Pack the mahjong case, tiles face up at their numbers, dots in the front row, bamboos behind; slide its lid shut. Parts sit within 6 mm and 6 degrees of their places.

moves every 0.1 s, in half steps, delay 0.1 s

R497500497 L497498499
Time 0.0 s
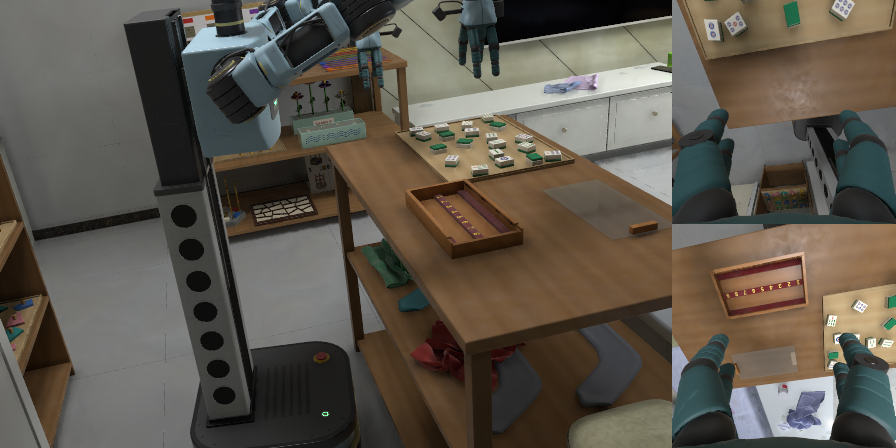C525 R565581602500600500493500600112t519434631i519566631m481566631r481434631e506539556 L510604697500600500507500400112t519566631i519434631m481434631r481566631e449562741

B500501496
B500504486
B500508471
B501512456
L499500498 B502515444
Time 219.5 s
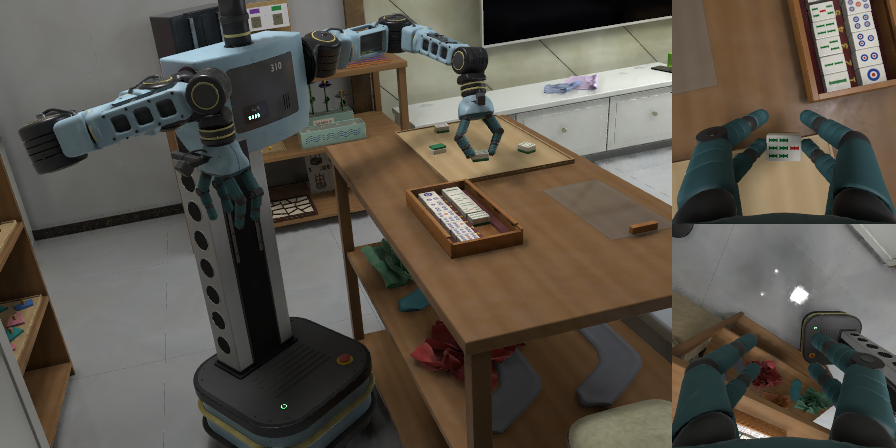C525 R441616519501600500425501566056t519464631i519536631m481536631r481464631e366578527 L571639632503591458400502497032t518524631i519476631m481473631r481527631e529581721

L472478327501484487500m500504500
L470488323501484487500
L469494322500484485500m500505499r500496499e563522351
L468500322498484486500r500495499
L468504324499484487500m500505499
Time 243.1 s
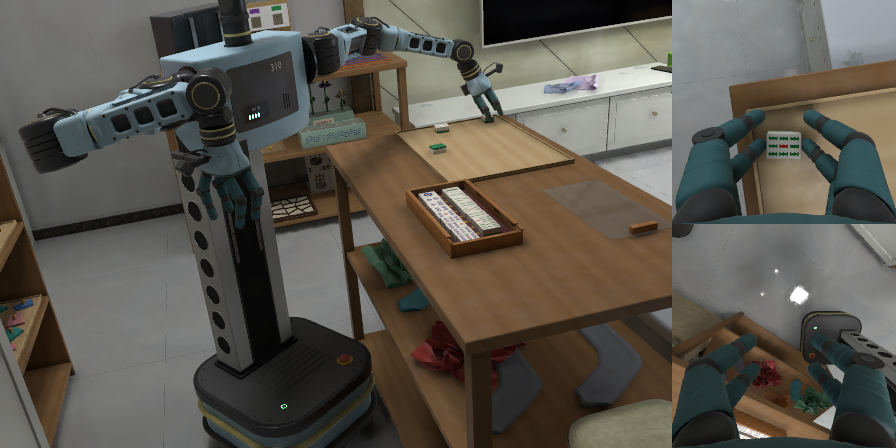C525 R441616519500600500425501566056t519464631i519536631m481536631r481464631e366578527 L603654756542591503506501400039t518528631i519473631m481472631r481528631e508583737

L498468494t500492498i500514496m500514497r500486496
L495440483500504500500
L490412450500510500500t500503501i500494502m500502500r500499500
L482400412502516499500i500491503
L475414371502522499500e457476516
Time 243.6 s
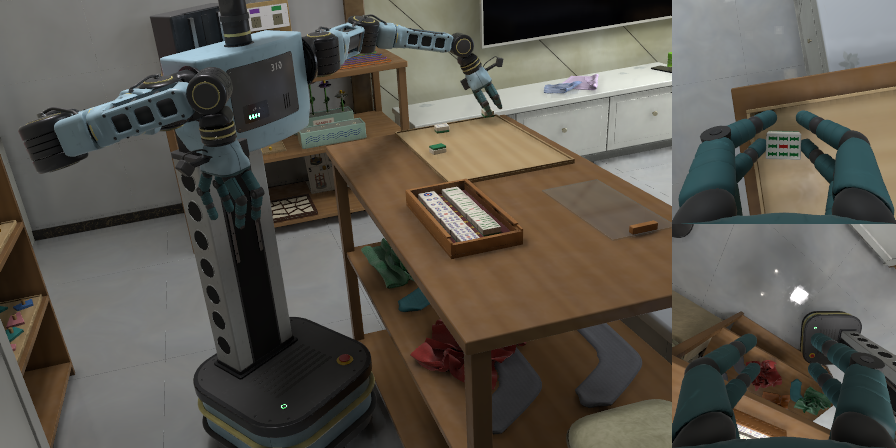C525 R441616519500600500425500566056t519464631i519536631m481536631r481464631e366578527 L603648754542591502505500400020t518520629i519484628m481474631r481526631e506581738

L471436341504528500500m500503500r500498500e462480512
L469462320504532500500r500497500e479490507
L467482310504534500500m500504499
L465492306502536499500m500504499r500496500
L462498305502538499500
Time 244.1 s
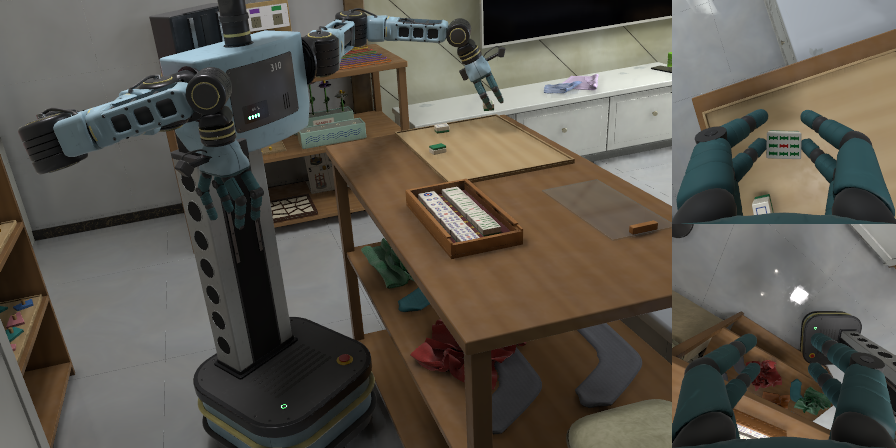C525 R441616519500600500425501566056t519464631i519536631m481536631r481464631e366578527 L598636725542591498488504401033t518525631i519476631m481473632r481527631e500577740

L462500303502542499500m500504499r500495499
L462500303502542499500m500505499
L462500303504544498500r500494499e561512476
L462500303504544498500
L462500303504546498500r500494499
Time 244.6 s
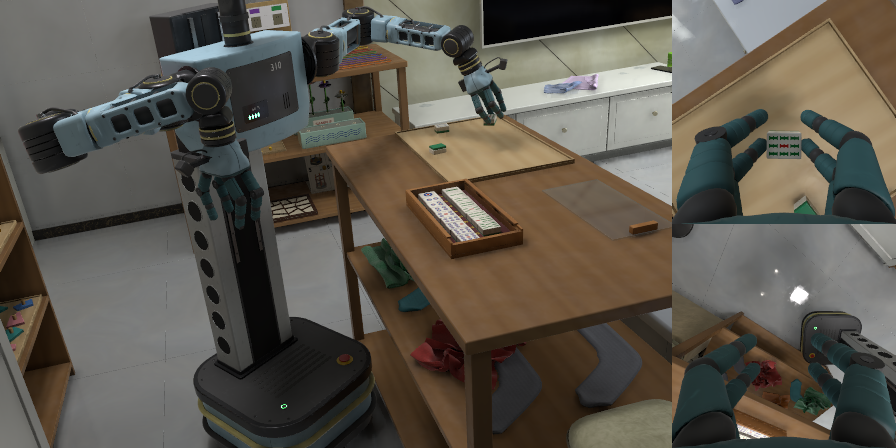C525 R441616519500600500425500566056t519464631i519536631m481536631r481464631e366578527 L591636688542590490463507407033t518525631i519476631m481474631r481527632e506576737

L461500306504546498500m500506499
L459498307504546498500r500493499
L460498309503546497500
L460498309503546497500r500493498
L460498309501544497500m500507499r500493498
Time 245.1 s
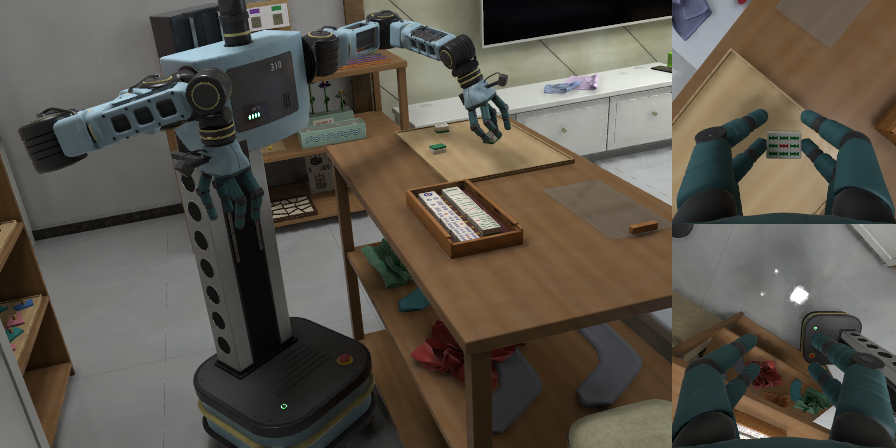C525 R441616519500600500425501566056t519464631i519536631m481536631r481464631e366578527 L584636651538590481437510423033t518525631i519476631m481474631r481526632e524579727

L460498309501544497500
L460500309500544496500r500493498
L460498310500542496500m500508498
L460498310500542496500r500492498e561518348
L460498310500540496500e548512342
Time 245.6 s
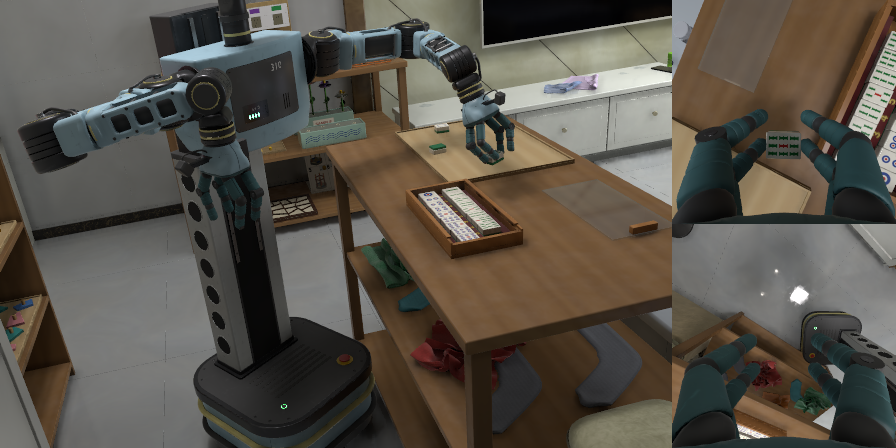C525 R441616519500600500425501566056t519464631i519536631m481536631r481464631e366578527 L577636614533590472418513444033t518525631i519476631m481474632r481526631e541584704

L460500310502538495500m500509498e534506335
L460500310499536494500e518508329
L461502312499534494500e502508332
L464512320500530496500r500491498e485512332
L466524334498526496500e473514344
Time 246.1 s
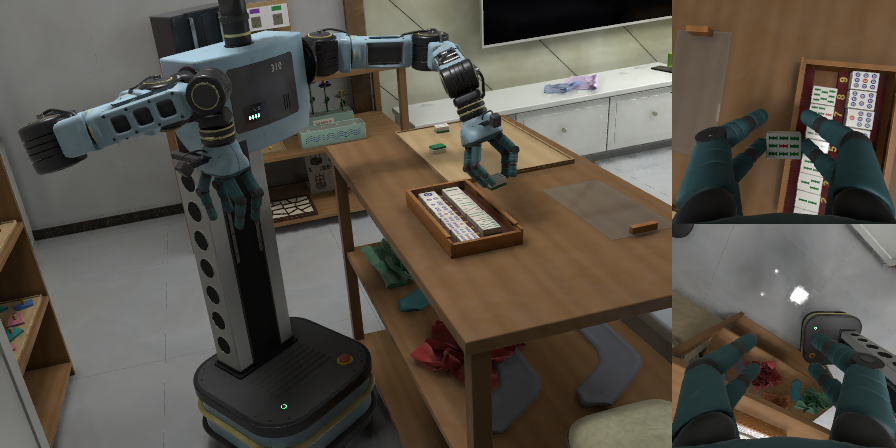C525 R441616519501600500425501566056t519464631i519536631m481536631r481464631e366578527 L569637577528590466407516466033t518525631i519476631m481474631r481526631e548586673

L474540368498520496500m500510497
L481550406
L491542447
hold
Lr500490497
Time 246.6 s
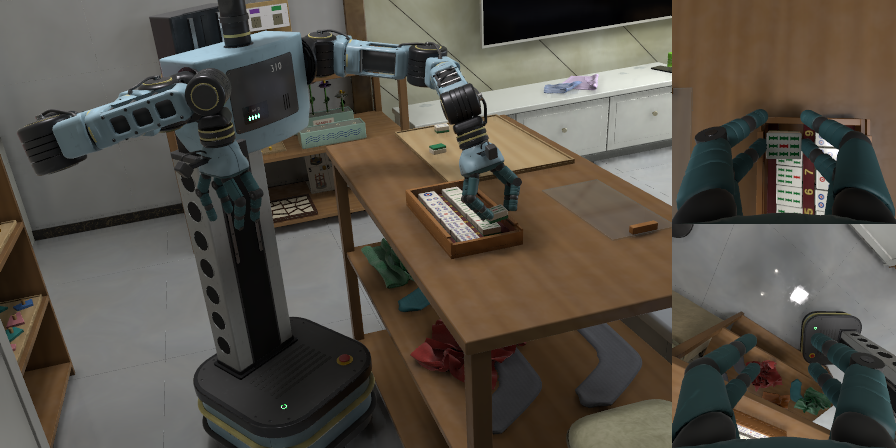C525 R441616519501600500425501566056t519464631i519536631m481536631r481464631e366578527 L564643552524590463404517478033t518525631i519476631m481474631r481526631e542589649

Lm500510497
hold
hold
Lm500511498r500489498
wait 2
L499498503500502500500
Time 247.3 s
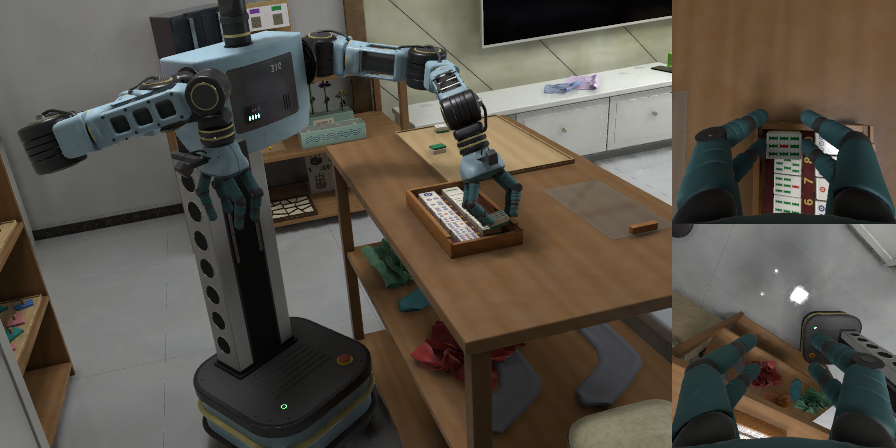C525 R441616519501600500425501566056t519464631i519536631m481536631r481464631e366578527 L564645551525589463404518478033t518525631i519476631m481474631r481526631e542590648

L499500503r500488497
L498510505500500500500
L497520508498498501500
L498524510m500512497
L499522507
L500518504r500487497
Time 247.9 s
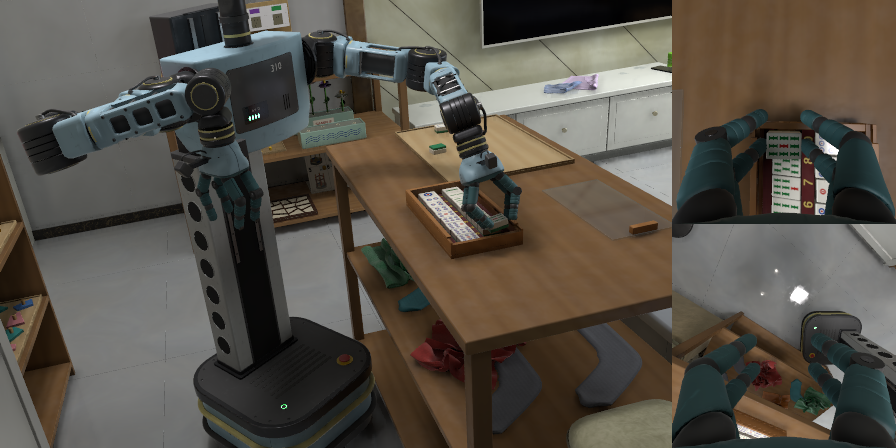C525 R441616519501600500425501566056t519464631i519536631m481536631r481464631e366578527 L564647552525589462404517478033t518525631i519476631m481474631r481526631e542591649

L499520503
L499520503
L499520503r500487496
L499514503499500503500m500513497
L499508503498500505500
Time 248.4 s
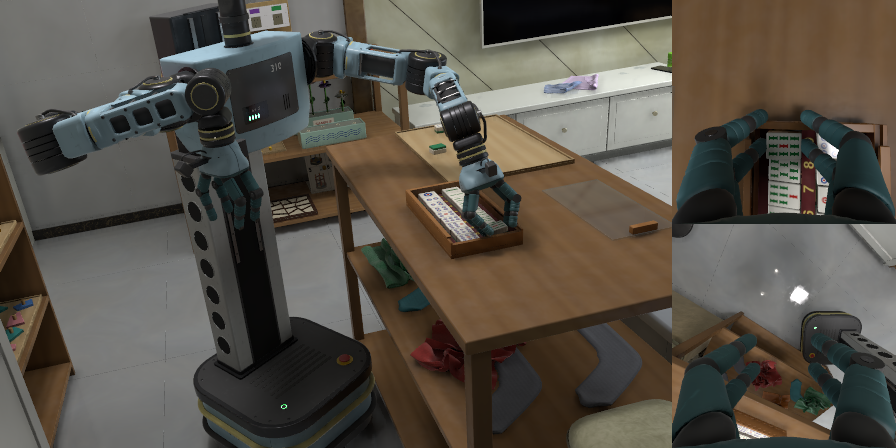C525 R441616519501600500425501566056t519464631i519536631m481536631r481464631e366578527 L564651552525589462404517478033t518525631i519476631m481474631r481526631e542593649

L499504503496500510500
L502502504497500512500
L502502504497500512500r500487496
Lm500514496
hold
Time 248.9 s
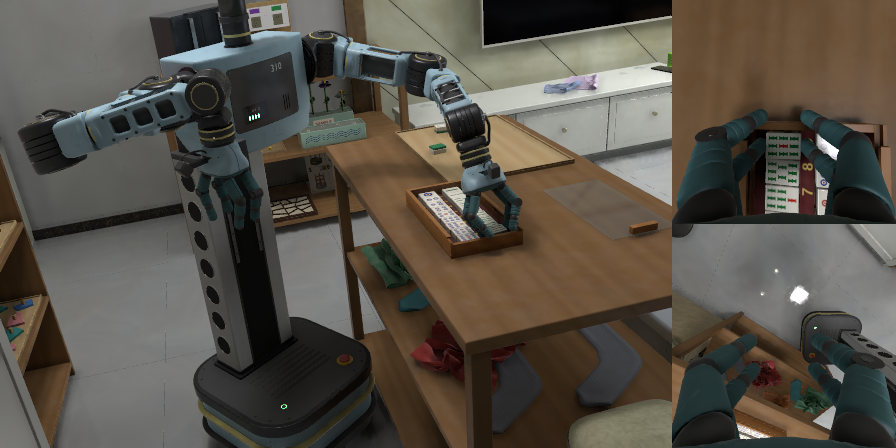C525 R441616519501600500425501566056t519464631i519536631m481536631r481464631e366578527 L564653552519590461403511478033t518525631i519476631m481474631r481525631e542594649

Lr500487497
hold
Lm500515496
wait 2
L502500504r500486497
L502500506m500515495
hold
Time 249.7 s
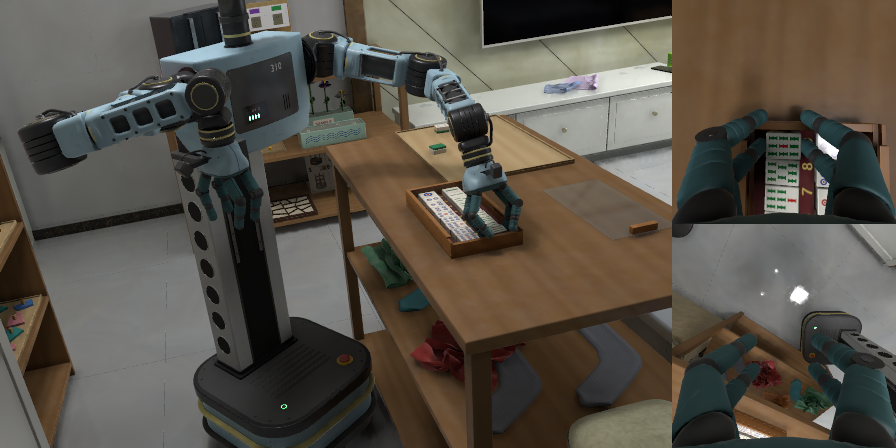C525 R441616519501600500425501566056t519464631i519536631m481536631r481464631e366578527 L564653552518590460403509478033t518525631i519476631m481474631r481525631e542594649

Lm500515495
hold
Lm500515496
Lr500485496
hold
Lt500512500i500487500m500502498r500497498
L499500503t500513500m500499498r500500498
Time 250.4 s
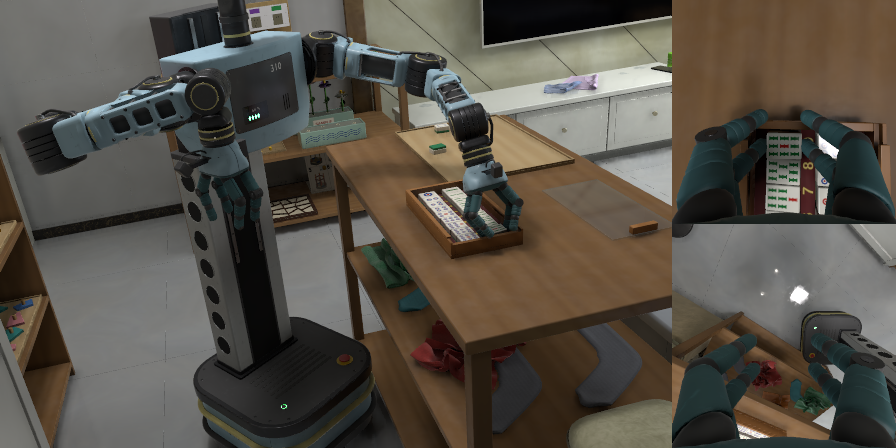C525 R441616519501600500425501566056t519464631i519536631m481536631r481464631e366578527 L564653552518590460403509477033t518525631i519475631m481475631r481526631e542594650

L497494503m500497499r500502499
L496482502m500496500r500504500
L497462503m500494500r500505500
L499440509m500492501r500507500e509470505
L507420527504506498500m500492501r500507501
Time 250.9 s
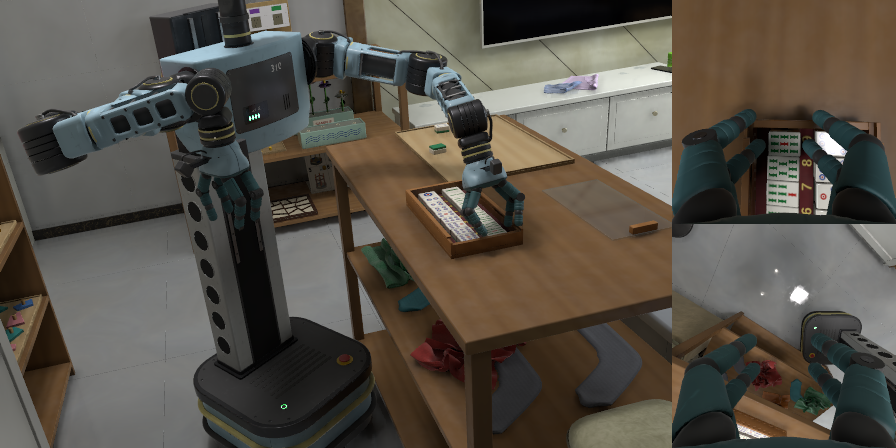C525 R441616519501600500425500566056t519464631i519536631m481536631r481464631e366578527 L564650553518590460403509477058t518538631i519463631m481470630r481530630e542594650

L522406556511516495500r500506501
L539410590517530493500
L554426621523540492500
L563450643527548493500
L569470656531554491500e515474591
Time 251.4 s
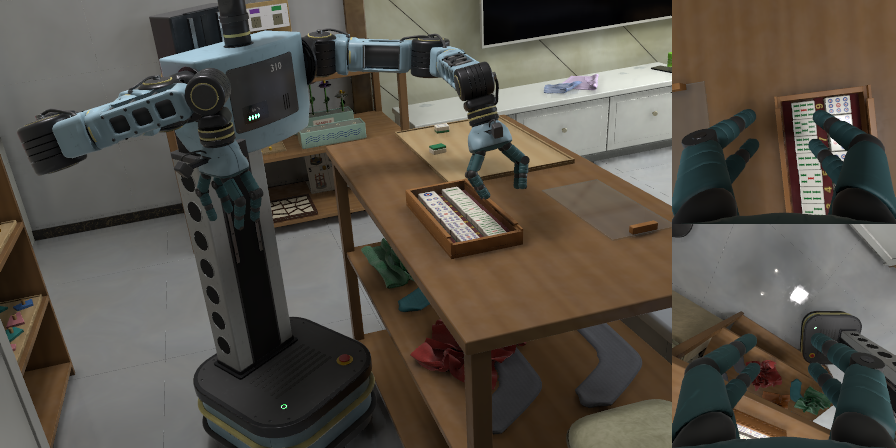C525 R441616519501600500425500566056t519464631i519536631m481536631r481464631e366578527 L570635566516592465401514493058t518538631i519463631m481463631r481537631e546586659

L568486660532558493500
L569494662534562494500
L569498662533566497500
L571498661534568498500
L570498659533568501500
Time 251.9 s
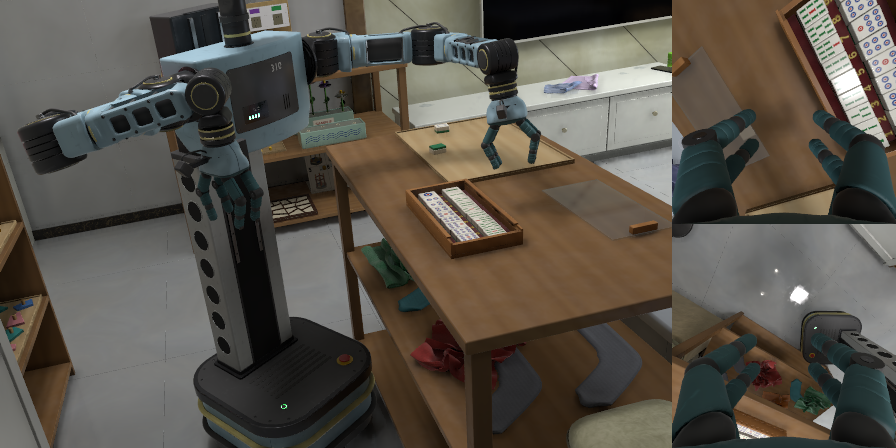C525 R441616519501600500425501566056t519464631i519536631m481536631r481464631e366578527 L583632596510597480408517534058t518538631i519463631m481463631r481537631e548583676

L570498659532568504500
L571498661532568504500e496488541
L571498661529568507500e495488535
L569500662527566508500e497490528
L569498662526564511500e496494521
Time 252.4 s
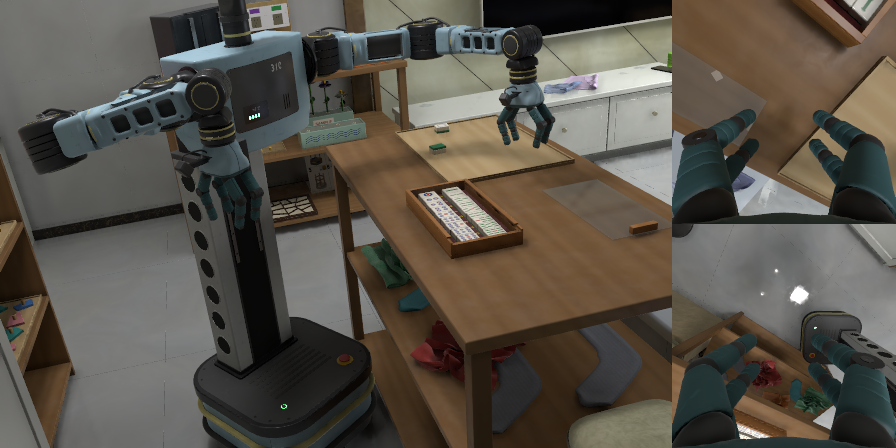C525 R441616519501600500425501566056t519464631i519536631m481536631r481464631e366578527 L597632626503600496432505573058t518538631i519463631m481463631r481537631e547581687

L568500660524558511500e497494512
L567500656522552510500e499494503
L560500640517544510500e499496498
L548500618514534507500e502498495
L534498585511524506500e502498488
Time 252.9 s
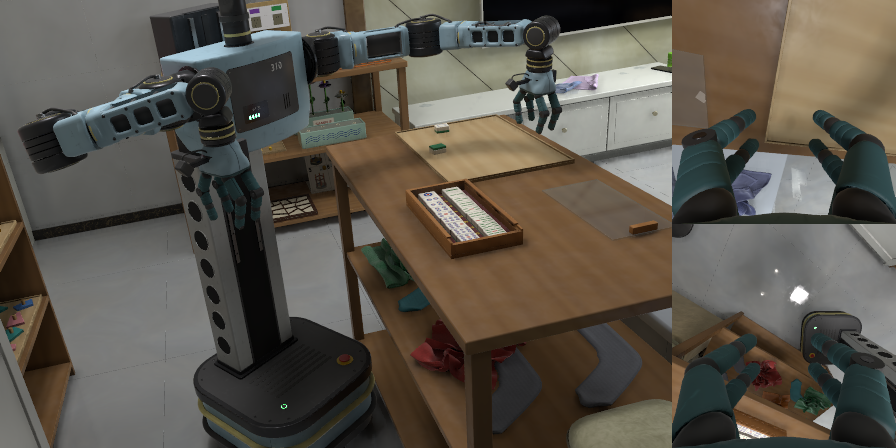C525 R441616519501600500425501566056t519464631i519536631m481536631r481464631e366578527 L610632655497599510462490592058t518538631i519463631m481463631r481537631e546580690

L519498550e502498488
hold
hold
hold
hold
hold
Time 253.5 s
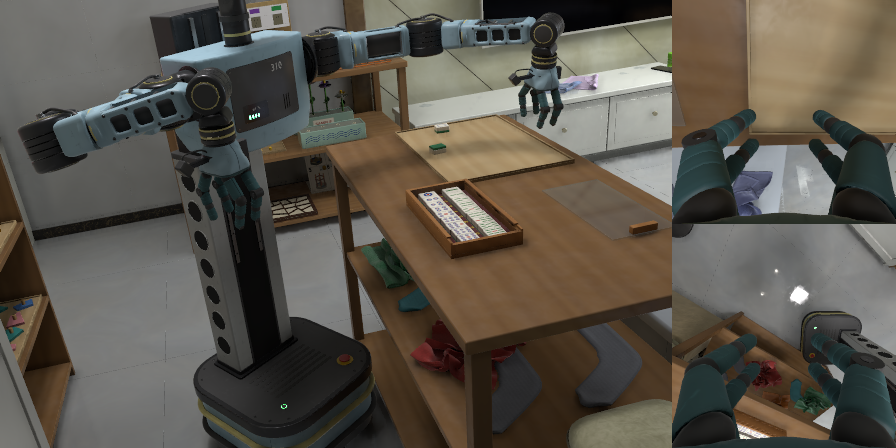C525 R441616519501600500425501566056t519464631i519536631m481536631r481464631e366578527 L613632663496599514470485594058t518538631i519463631m481463631r481537631e546579689

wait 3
L497498499
hold
hold
B502499500
B508495499
B516489498
L498500496500500500500 B525483497
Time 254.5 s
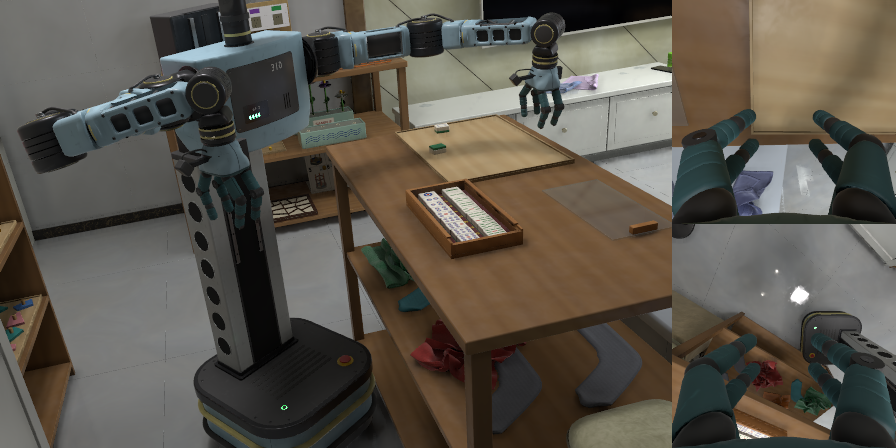C525 R441616518501600499425501566056t519464631i519536631m481536631r481464631e366578526 L614632661496599514470486594058t518538631i519463631m481463631r481537631e547579687

B533478496
B541474494
B547470493
B552466493
B556463493
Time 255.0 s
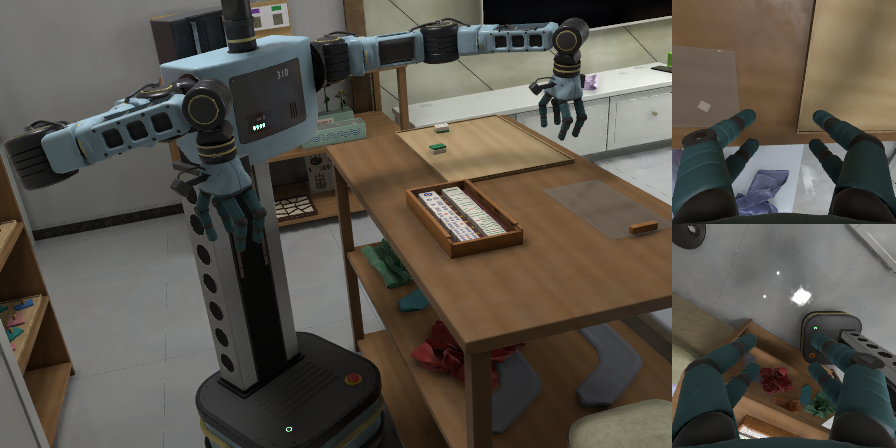C525 R445616494500600500426501567056t519464631i519536631m481536631r481464631e370578506 L620632634496599514472486595058t518538631i519463631m481463631r481537631e553579664

B558461493
B559461492
B559461492
B558462492
B556463493
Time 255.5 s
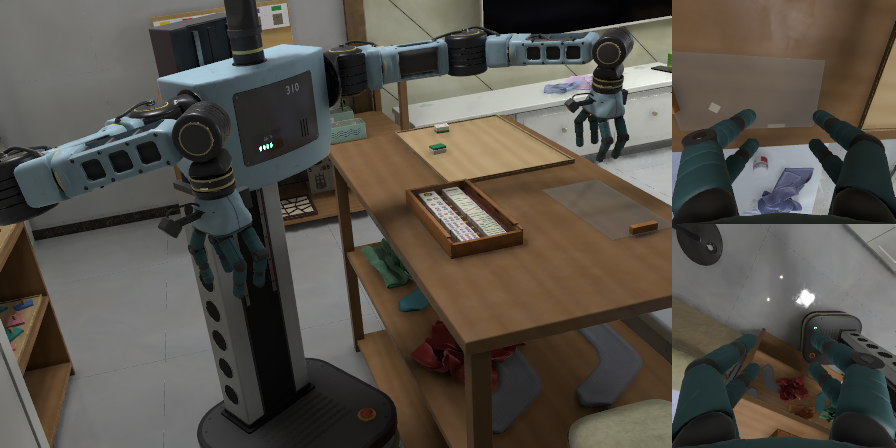C525 R449616458501600500428500569056t519464631i519536631m481536631r481464631e375578473 L629632593497599514474486596058t518538631i519463631m481463631r481537631e562579626

B551466494
B546470494
B539474495
B533479496
B524484497
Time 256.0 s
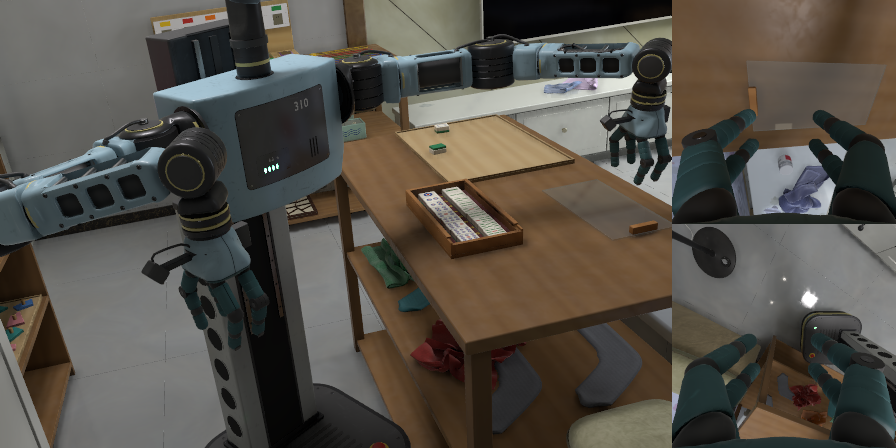C525 R452616429501600500429500571056t519464631i519536631m481536631r481464631e378578444 L635632560497599514476485596058t518538631i519463631m481463631r481537631e569579594

B516490498
B507495499
hold
hold
hold
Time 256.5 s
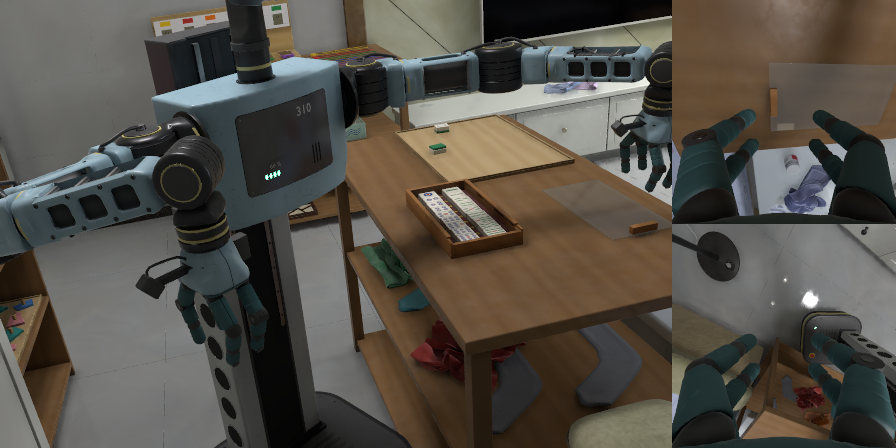C525 R453616423501600500430501571056t519464631i519536631m481536631r481464631e379578436 L636632553497599514477486596058t518538631i519463631m481463631r481537631e571579584

hold
hold
hold
hold
hold
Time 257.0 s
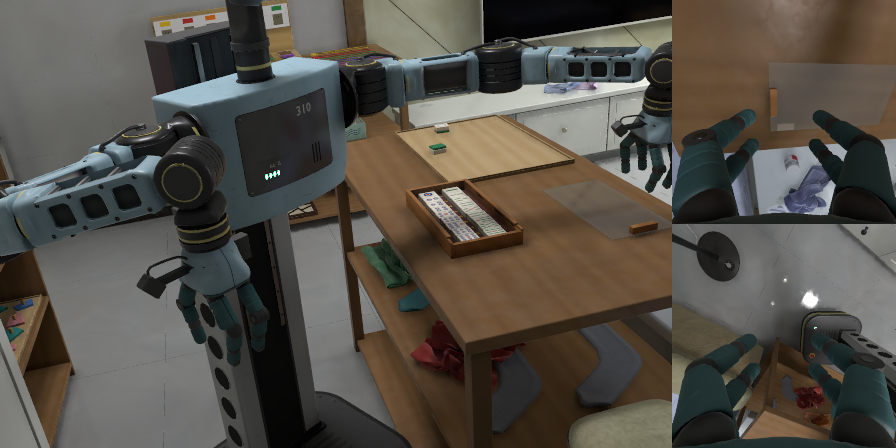C525 R453616422500600500430500571056t519464631i519536631m481536631r481464631e379578436 L636632553497599514477486596058t518538631i519463631m481463631r481537631e571579584

hold
hold
L499520494t500490500i500505500m500505500r500495500
L502546490
L502576488t500495500i500505500m500505500
L502594488498502501500t500497500i500505500m500505500r500495500
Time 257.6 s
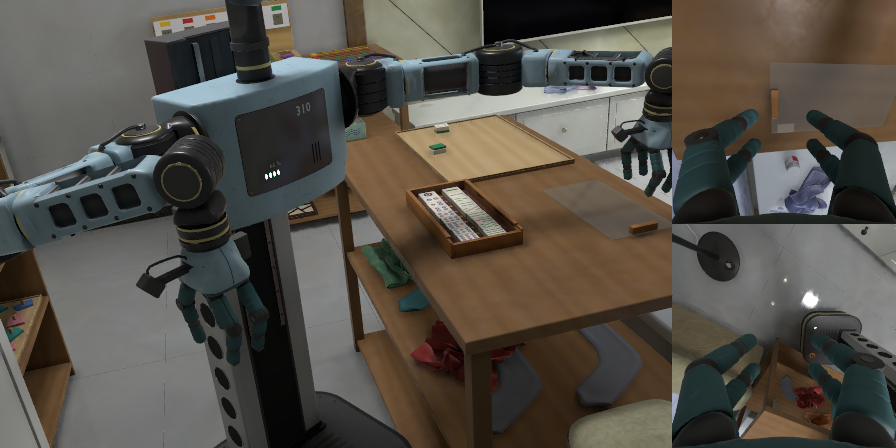C525 R453616423501600500430501571056t519464631i519536631m481536631r481464631e379578436 L636636552497599514477486596047t518530631i519466631m481467631r481534631e571580583

L499596494i500505500m500505500r500495500
L499584498i500502500m500502500r500498500
L498556501t500495499i500507499m500507499r500493499
L498530501t500498500i500503500m500502500r500497500
Lt500495499i500508499m500508499r500492498
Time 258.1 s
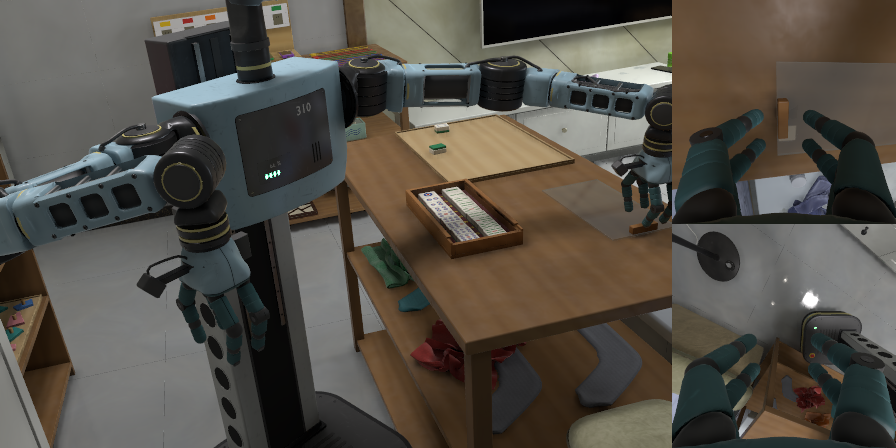C525 R453616422501600500430501571056t519464631i519536631m481536631r481464631e379578436 L637651551496599514477486596038t518526631i519472631m481472631r481528631e571587580

Lt500502500i500499500m500499500r500501500
hold
Lt500503501
hold
hold
L497512503t500495500i500504500m500504500r500495500
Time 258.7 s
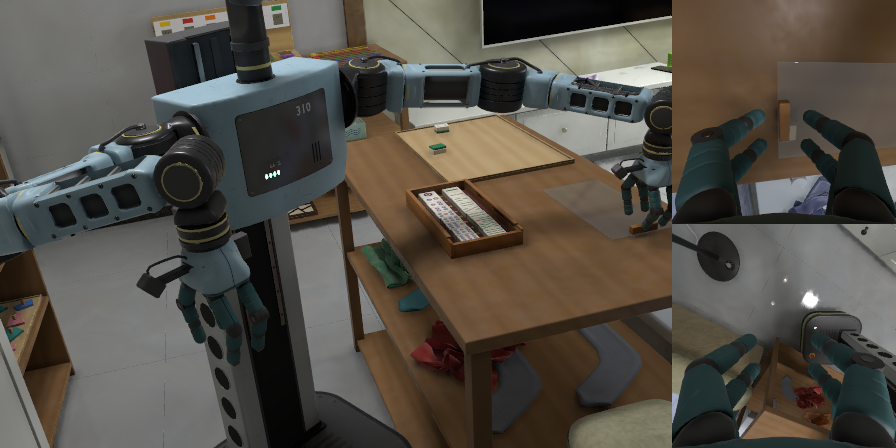C525 R453616422501600500430501571056t519464631i519536631m481536631r481464631e379578436 L636652551497599513477486596039t518528631i519473631m481473631r481527631e571587579

L496528506
L496536506t500495499
L497534503499500498500t500495500i500504500m500504500r500495500
L496524502t500495500i500504500m500504500r500495500
L496514502i500504500
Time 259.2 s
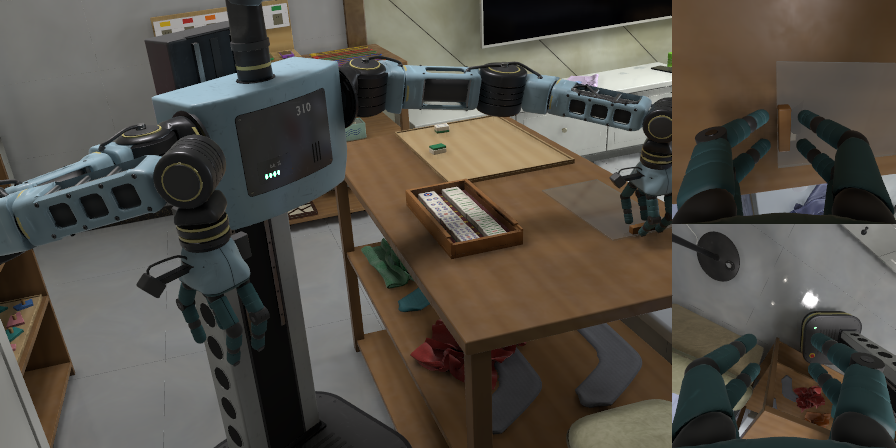C525 R453616422501600500430501571056t519464631i519536631m481536631r481464631e379578436 L636658552497599513477486596027t518521631i519477631m481477630r481522631e571589579

Lt500495500i500504500m500504500r500495500
Lt500495500i500504500r500496500
L498500501t500495500i500504500m500503500r500496500
Lt500495500i500504500m500504500r500496500
Lt500499500i500504500r500496500
